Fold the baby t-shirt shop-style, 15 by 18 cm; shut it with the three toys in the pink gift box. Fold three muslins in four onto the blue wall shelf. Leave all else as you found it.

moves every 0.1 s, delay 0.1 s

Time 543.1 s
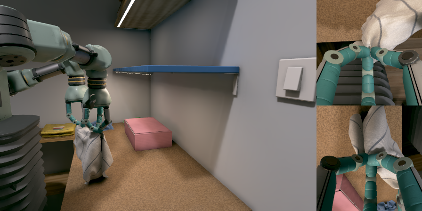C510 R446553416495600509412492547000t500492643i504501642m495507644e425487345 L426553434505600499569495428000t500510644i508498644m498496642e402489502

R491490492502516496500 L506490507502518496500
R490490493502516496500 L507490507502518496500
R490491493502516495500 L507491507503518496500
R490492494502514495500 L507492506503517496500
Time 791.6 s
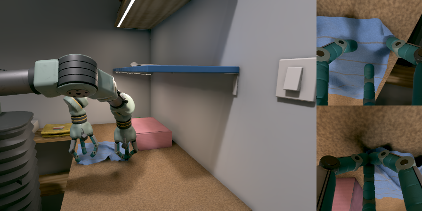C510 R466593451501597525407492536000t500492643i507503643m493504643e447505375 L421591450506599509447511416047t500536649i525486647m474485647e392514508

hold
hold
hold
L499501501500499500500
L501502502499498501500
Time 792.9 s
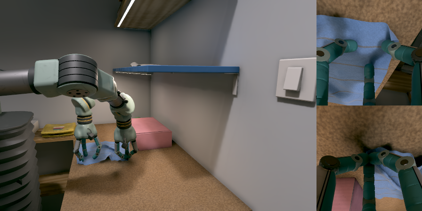C510 R466593451501597525407492536000t500492643i507503643m493504643e447505375 L423594450500600502456502410043t500529647i525486647m474485647e391519509

L497501490
L497501491
L498501493
L498500495
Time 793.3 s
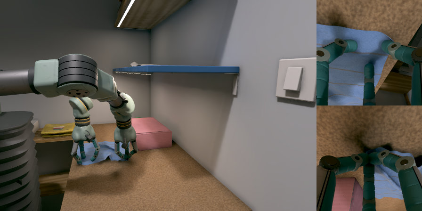C510 R466593451501597525407492536000t500492643i507503643m493504643e447505375 L422594447501600502457502410043t500529647i525486647m474485647e392519507

hold
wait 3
L498500500
L498502500
L499503500
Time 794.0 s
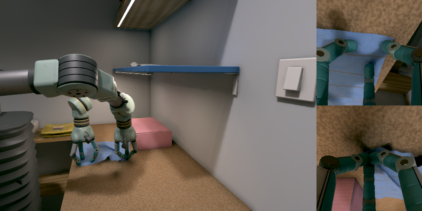C510 R466593451501597525407492536000t500492643i507503643m493504643e447505375 L422595445501600502457502410042t500529646i525486647m474485647e393520506

L499499500
hold
Lt500501501
hold
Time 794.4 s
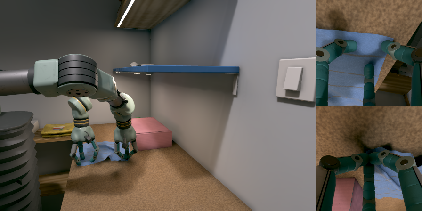C510 R466593451501597525407492536000t500492643i507503643m493504643e447506375 L422595445501600502457502410042t500529646i525485647m474485647e393520506

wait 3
L499501501t500502500
L499502501
L499503501
hold
Li500499500
L498503500i499500500m501500500
Lt500497499i494503498m506503498
Lt500493498i489506496m511506496
L499504501t500490496i486508494m514508494
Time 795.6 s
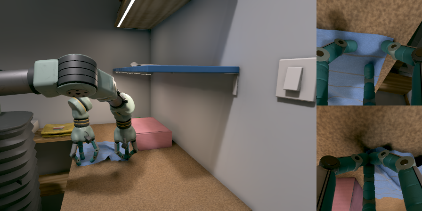C510 R466593451501597525407492536000t500492643i507503643m493504643e447506375 L422595445501600501457502410041t500529646i524486646m475485646e392520507

L499503502t500489496i487508494m513508494
Lt500490497i490506496m510506496
L499501501t500495500i496503499m504503499
L499501501t500500502i501499502m498499502
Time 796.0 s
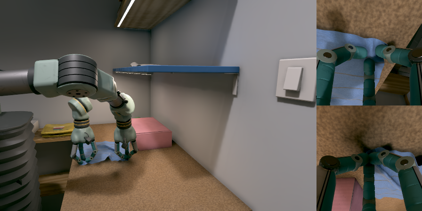C510 R466593451501597525407492536000t500492643i507503643m493504643e447506375 L422596445500600501457501410010t500517642i509495640m490494640e393521506

L499502500t500502503i504497504m495497504
Lt500504503i505497504m495497504
L499503501t500504503i505497503m496497503
Lm497498502
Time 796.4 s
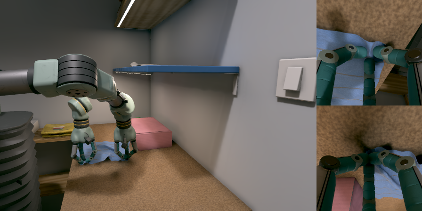C510 R466593451501597525407492536000t500492643i507503643m493504643e447505375 L422596445501600501457502410011t500515642i511494643m488493643e393521506

Lt500505503m496498502
L499503501t500506504i505497503m495497503
L499502501t500508504i508496503m493496503
Lt500509504i509495503m492495503
Lt500510504i509495503m492495503
Lt500511504i509495503m491495503
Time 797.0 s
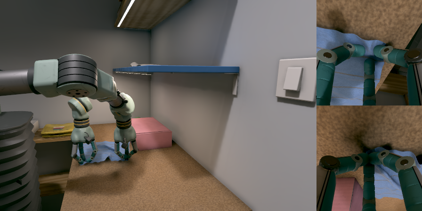C510 R466593451501597525407492536000t500492643i507503643m493504643e447506375 L422596445501600502457502410017t500516644i514492644m485492644e393520506

Lt500512504i509494503m491494503
Lt500513504i509494503m491494503
L498503500t500507503i505497502m496497502
L498503500t500500501i497502500m503502500
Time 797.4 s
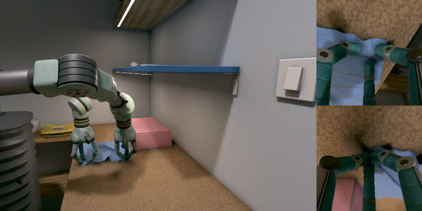C510 R466593451501597525407492536000t500492643i507503643m493504643e447506375 L422595445501600502457502410026t500520645i519489645m481489645e393520506

Lt500495499i491505497m509505497
L498502500t500491497i487508494m513508494
Lt500491497i488507494m512507494
L499502502i493504497m507504497
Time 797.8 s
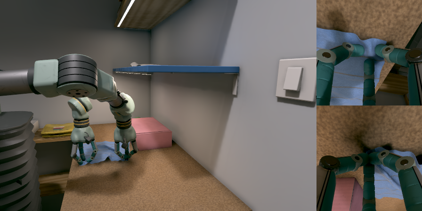C510 R466593451501597525407492536000t500492643i507503643m493504643e447506375 L422595445500600501457501410014t500517644i512493643m488493643e393520506

L499501501t500499501i499501501m501500501
L499502501t500502502i503498503m497498503
Lt500503502i504497503m495497503
Lt500504503i504497503m496498503
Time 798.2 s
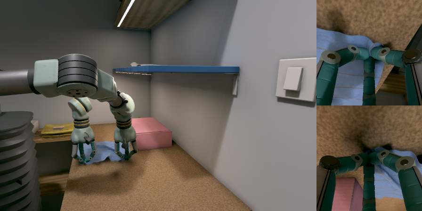C510 R466593451501597525407492536000t500492643i507503643m493504643e447505375 L422596445501600502457502410004t500511642i508495642m492495642e393521506

Li504498502m496498502
L499503501t500505503i504498502m496498502
Lt500507504i505497503m495497503
L499503501i506497504m494496504
hold
L499503501t500501502i498501500m502501500
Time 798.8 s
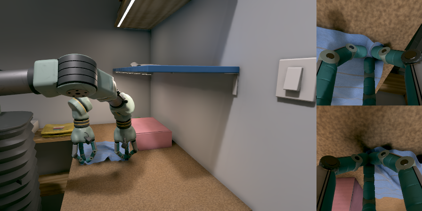C510 R466593451501597525407492536000t500492643i507503643m493504643e447506375 L422596445501600502457502410009t500512644i511494644m489494644e393520506

L498503500t500496499i492504496m508505496
Lt500494497i490506494m511506494
L499502501t500493497i490506494m511506494
L499502502
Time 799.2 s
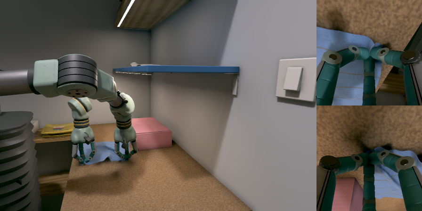C510 R466593451501597525407492536000t500492643i507503643m493504643e447506375 L422596445501600501457502410000t500510643i505496642m494496643e393520506

Lt500491496i490506493m511506493
Lt500486493i484510489m517510488
Lt500485492i483511487m518511486
L499503502t500484491i482511486m520511485
Li482512486
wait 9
L499500499499500499500
L498498497498500499500
L498496494497500498500m520512484
L497494493497500498500i482512485
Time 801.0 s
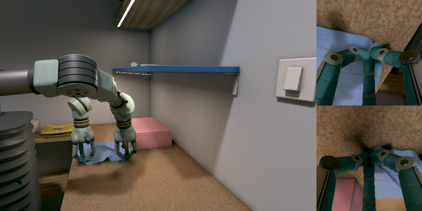C510 R466593451501597525407492536000t500492643i507503643m493504643e447506375 L422596445501600500457501410000t500510643i505496642m494496643e392521507

L497493492498500497500
L497492493498500497500
L498492493497500497500
L498493494497500498500
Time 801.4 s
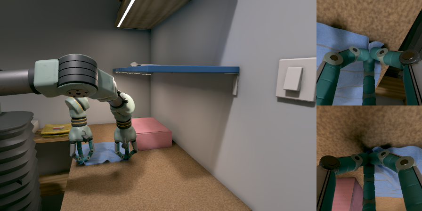C510 R466593451501597525407492536000t500492643i507503643m493504643e447505375 L421594442504600497457499410000t500510643i505496642m494496643e392521507

hold
L498497499
L499498500
hold
hold
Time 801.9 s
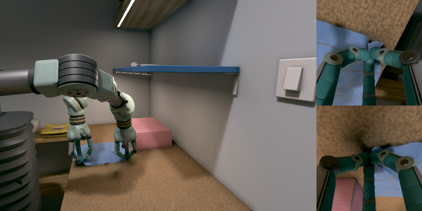C510 R466593451501597525407492536000t500492643i507503643m493504643e447505375 L421592440506600495457498410000t500510643i505496642m494496643e392521508

R498495499500500499500 L498496498499500499500
R497491498500500498500 L498491495498501499500
R496482496501500497500 L497484491497502498500
R495475494501501496500 L496477488496502498500
R494468491502501495500 L494470484495502497500
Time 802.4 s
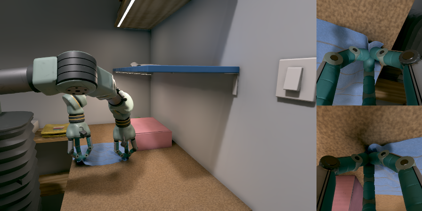C510 R465590451503597526407493536000t500492643i507503643m493504643e447503373 L421589439507599492456496410000t500510643i505496642m494496643e392519508

R493464488502501494500 L493465483495501497500
R493462486502500494500 L493463483494501497500
R492462484502500495500 L493463483494500497500
R492462483503500496500 L493462484494500497500
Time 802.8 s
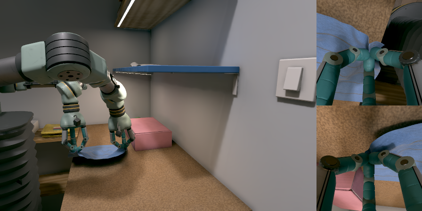C510 R464577446511595528407499537000t500492643i507503643m493504643e445493366 L419577432511598486454492411000t500510643i505496642m494496643e392514507

R493462483503501496500 L493462485495500497500
R494461484503501496500 L494461486497500497500
R495461485502501496500e489478481 L495461487e502480491
R495461487501500497500 L495460487500500498500
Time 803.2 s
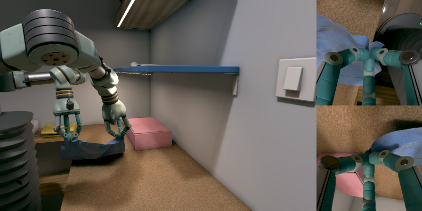C510 R461561439517593532408503538000t500492643i507503643m493504643e441483353 L417561425515597479454488412000t500510643i505496642m494496643e392505505

R496461488500500497500 L496460488
R496460489500500497500 L497460489
R497460490501500497500 L497461489500500499500
R497463491501500497500 L497463491500500498500
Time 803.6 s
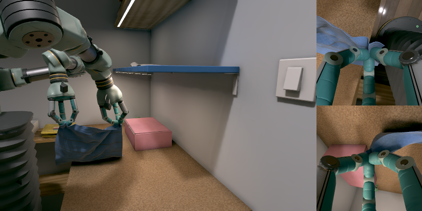C510 R461548435520592533408507539000t500492643i507503643m493504643e437477348 L416548421516596479454489412000t500510643i505496642m494496643e393497502

R498467492 L498467493
R498475495 L499476495
R499484498500501499500 L499484497
R499492500 L499492499
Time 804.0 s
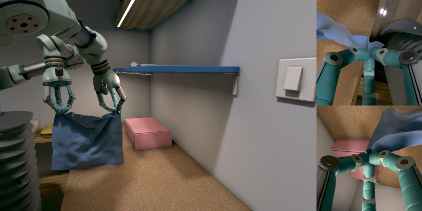C510 R460536432523591534408509539000t500492643i507503643m493504643e433472344 L415536418518596480454490412000t500510643i505496642m494496643e392488498

hold
hold
hold
hold
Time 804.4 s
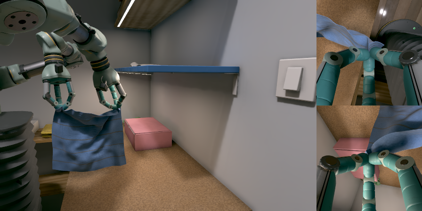C510 R460534432524591534409509539000t500492643i507503643m493504643e433471343 L416534417518596479454490412000t500510643i505496642m494496643e391487498

hold
L498499501
hold
hold
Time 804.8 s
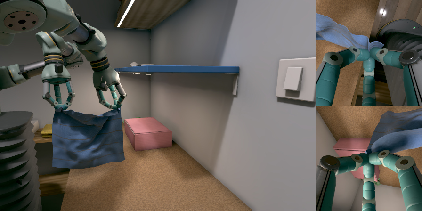C510 R460534432524591534409509539000t500492643i507503643m493504643e433471343 L415534417518596479454490412000t500510643i505496642m494496643e391487498

hold
hold
hold
hold
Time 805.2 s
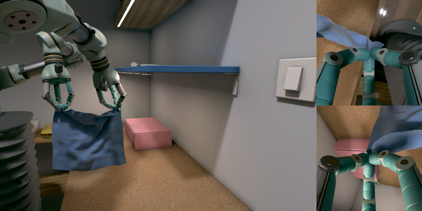C510 R460534432524591534409509539000t500492643i507503643m493504643e433471343 L415534418518596479454490412000t500510643i505496642m494496643e391487498

hold
hold
hold
hold
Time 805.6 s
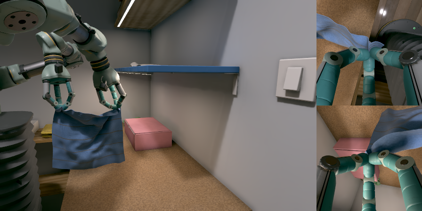C510 R460534432524591534409509539000t500492643i507503643m493504643e433471343 L415534418518596479454490412000t500510643i505496642m494496643e391487498

hold
hold
hold
hold
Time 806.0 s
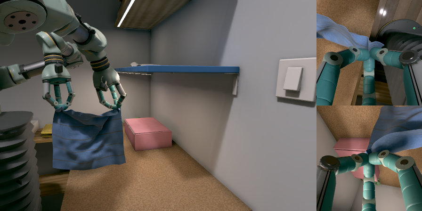C510 R460534432524591534409509539000t500492643i507503643m493504643e433471343 L415534418518596479454490412000t500510643i505496642m494496643e391487498

hold
hold
hold
hold
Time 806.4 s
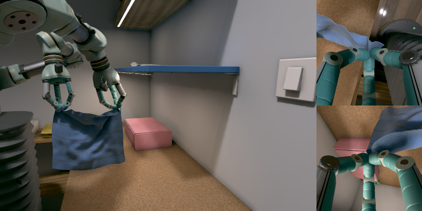C510 R460534432524591534409509539000t500492643i507503643m493504643e433471343 L415534418518596479454490412000t500510643i505496642m494496643e391487498

hold
hold
hold
hold
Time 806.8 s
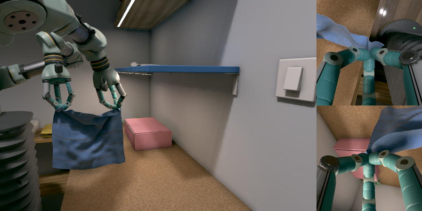C510 R460534432524591534409509539000t500492643i507503643m493504643e433471343 L415534418518596479454490412000t500510643i505496642m494496643e391487498

hold
hold
hold
hold
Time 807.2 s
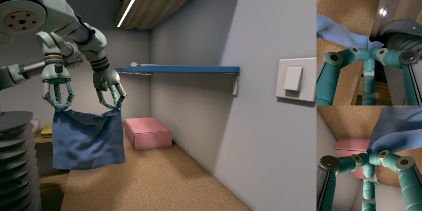C510 R460534432524591534409509539000t500492643i507503643m493504643e433471343 L415534418518596479454490412000t500510643i505496642m494496643e391487498

hold
hold
R500501500 L499501501
R502504501 L499504501
R505510502 L500510501
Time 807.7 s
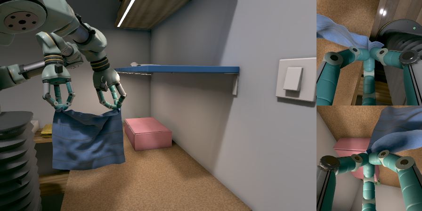C510 R461535432524591534409509539000t500492643i507503643m493504643e433471343 L415535418518596479454490412000t500510643i505496642m494496643e391487498

R506515504e506507507 L501515502
R504520505e507508509 L500519504
R500521507 L498522506
R496523510500499501500 L495523510
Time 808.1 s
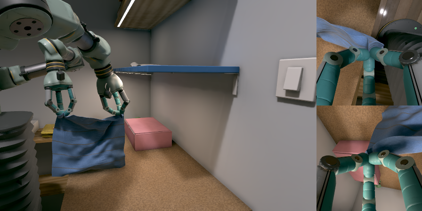C510 R463541433524591534409509539000t500492643i507503643m493504643e434473345 L416541418518596479454490412000t500510643i505496642m494496643e392491499

R494523514 L494524513e499521515
R494522516500500501500 L493523516e498522515
R493522517499500501500 L493522517
R493521517499500501500 L493521517
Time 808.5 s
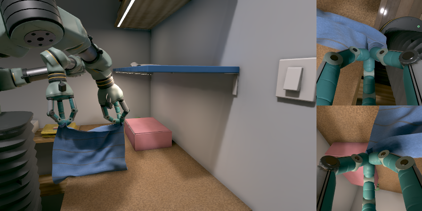C510 R462551438522592533408508539000t500492643i507503643m493504643e438477350 L414551423518596479454490412000t500510643i505496642m494496643e392498503

R493521517500500502500 L493520517
R493520517 L493521517
R493520517500500501500 L493520517
R493519518499499501500 L493520519
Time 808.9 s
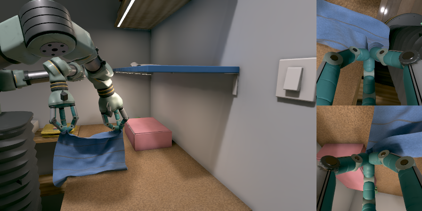C510 R459559445520592533408506539000t500492643i507503643m493504643e441481358 L412559430518596479454490412000t500510643i505496642m494496643e390504510

R493519519 L493519519500500501500
R492519520500500502500 L492519520
R492518520500500502500 L492518520
R492517519e503511525 L492518519500500501500
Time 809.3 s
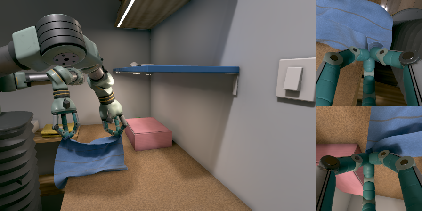C510 R457567452518593532408504538000t500492643i507503643m493504643e443485366 L410567437517596479454489412000t500510643i505496642m494496643e386509517

R492517519500500501500 L493518519
R493518520500500501500 L493518520
R493518520500500502500 L492518521500500501500
R492517521 L492517521
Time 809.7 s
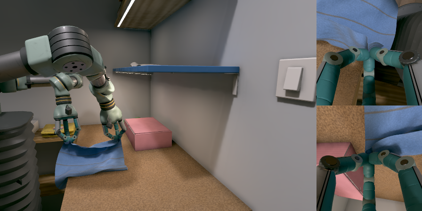C510 R455574459516593532408503538000t500492643i507503643m493504643e444490375 L408574445516596479454489412000t500510643i505496642m494496643e381515524

R492516521500500502500 L492516521
R491514521 L492514521
R492512522 L492513522
R491511523 L491511523
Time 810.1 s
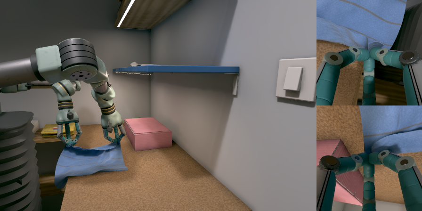C510 R452581468514594532408501538000t500492643i507503643m493504643e444495384 L405581453516597479454488412000t500510643i505496642m494496643e375519531

R491510524 L491510523
R491508522 L492507522
R493506519 L493506520
R495503513 L494504514
